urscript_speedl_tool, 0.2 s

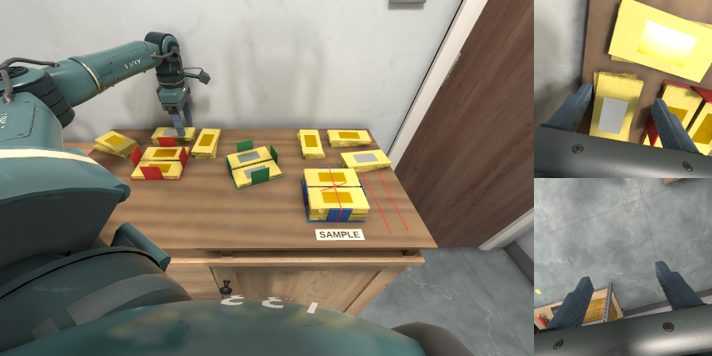R 455 242 -128, 1 100 1, 9 -1 100, 76. L -251 366 598, 0 100 0, 0 0 -100, 73. Base. Head 35 45. Camera 1281, 0 71 71, 100 0 0

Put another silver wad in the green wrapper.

speedl(in_tool([0.000, 0.000, 0.000, 0.00, 0.00, 0.00]), a=5) # right
rq_move(79) # right
speedl(in_tool([0.001, -0.001, 0.083, 0.00, 0.00, 0.00]), a=5) # left
rq_move(85) # left
set_base([0.000, 0.000, 0.00])
set_head([0.00, 0.00])
